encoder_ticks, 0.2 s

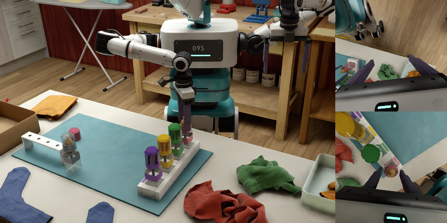R joints 111 21 -104 107 -73 79 150, 391 -44 145, 0 0 -100, -93 -36 0, 64. L joints 6 120 27 118 -47 101 -141, 288 333 331, 0 0 -100, 0 100 0, 128. Torso joints 329. Base. Camera 1699 81 916, -87 -13 -48, -12 99 -5
3310,2287,868,3261,1221,2948,3760,64,2116,3418,2358,3393,1517,3196,439,128,329,0,0,2048

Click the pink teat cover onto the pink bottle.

3342,2310,895,3263,1257,2985,3744,64,2115,3419,2359,3393,1517,3196,439,128,329,0,0,2048
